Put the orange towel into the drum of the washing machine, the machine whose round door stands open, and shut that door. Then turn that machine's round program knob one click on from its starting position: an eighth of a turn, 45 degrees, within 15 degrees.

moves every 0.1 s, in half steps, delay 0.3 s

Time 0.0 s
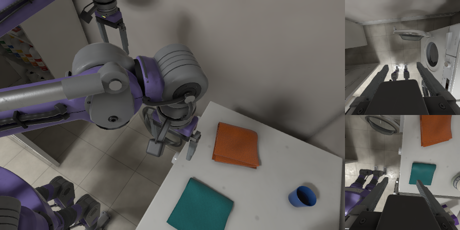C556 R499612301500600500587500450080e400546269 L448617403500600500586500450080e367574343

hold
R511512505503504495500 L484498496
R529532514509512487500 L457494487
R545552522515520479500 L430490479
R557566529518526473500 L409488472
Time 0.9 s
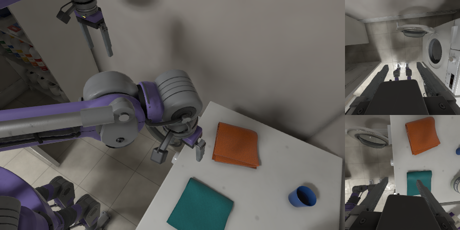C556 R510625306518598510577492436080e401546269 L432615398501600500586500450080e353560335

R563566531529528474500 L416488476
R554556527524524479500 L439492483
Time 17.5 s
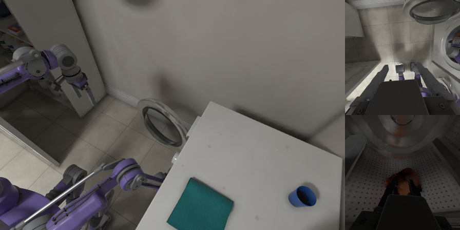C556 R548802302564559451439500421042e460686308 L403677390500600500586500450080e328616320

R482478522502496501500
R466460541504492502500
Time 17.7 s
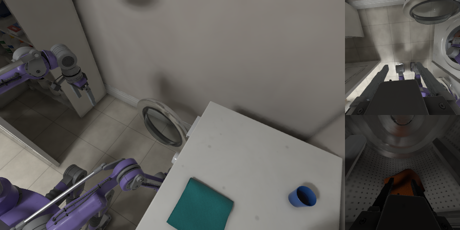C556 R548802302564559450438500421049e460686308 L403677390500600500586500450080e328616320

R451444558504488500500
R441432569506486501500
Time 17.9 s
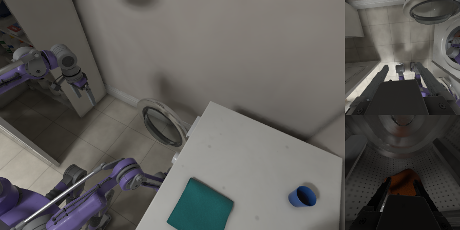C556 R547801303564559451439500421068e460686308 L403677390500600500586500450080e328616320

R438428574506484501500
R440426575506484501500
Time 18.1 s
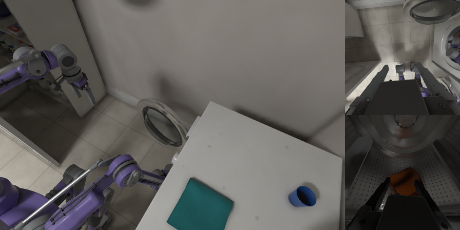C556 R543796309565560454442501418068e457680310 L403677390500600500586500450080e328616320

R444424577508486502500
R448424577508486502485
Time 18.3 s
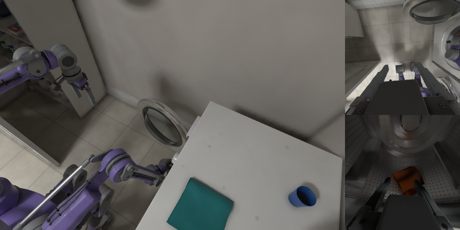C556 R536788317568562460447503415068e452672312 L403677390500600500586500450080e328616320

R454424575509486500500
R461422574511486501463
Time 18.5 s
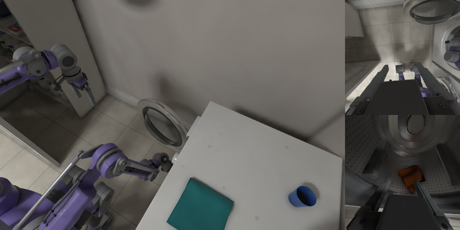C556 R530780325570563465452505413068e447663313 L403677390500600500586500450080e328616320

R467420575510486503500
R471420575510488503460
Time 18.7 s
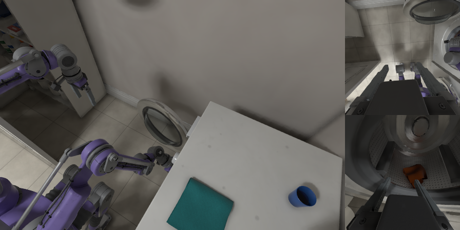C556 R525771333571564471456508410068e441655312 L403677390500600500586500450080e328616320

R479422574511488501470
R486422573511488501475
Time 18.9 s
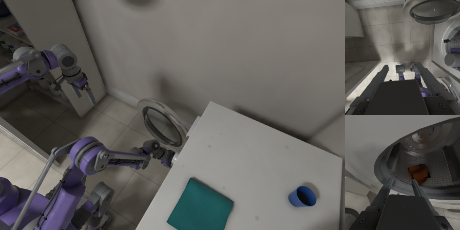C556 R520763342572566477461511409047e435648311 L403677390500600500586500450080e328616320

R492422574511488501500
R497422572511488501500
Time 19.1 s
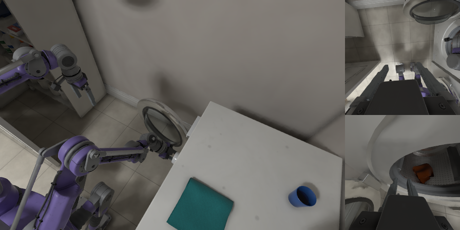C556 R517754350572567483465514408018e430641308 L403677390500600500586500450080e328616320

R502426572511488501500
R504430572513488502500
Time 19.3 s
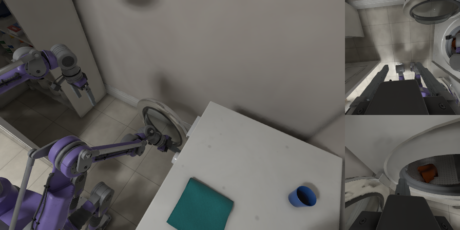C556 R516745358572568488469517407000e426637306 L403677390500600500586500450080e328616320

R504434572512488504500
R505438570512488504500
